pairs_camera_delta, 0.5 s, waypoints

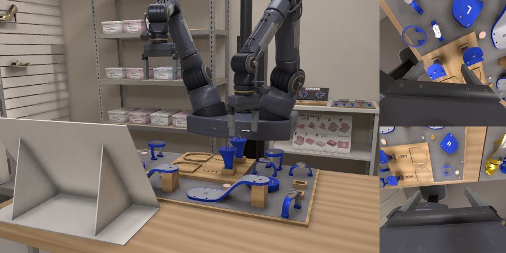R -108 -186 1276, 2 98 22, -91 -7 40, 110. L 182 13 1161, 2 98 21, -81 14 -57, 95. Base. Camera 1199, -2 -98 -22

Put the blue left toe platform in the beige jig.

R: position x=+0 y=+0 z=+0 | L: position x=+10 y=+20 z=-55 rotation rx=+1.1 ry=+40.4 rz=+8.8 | base forward=+0 left=+0 turn_left=+0.0
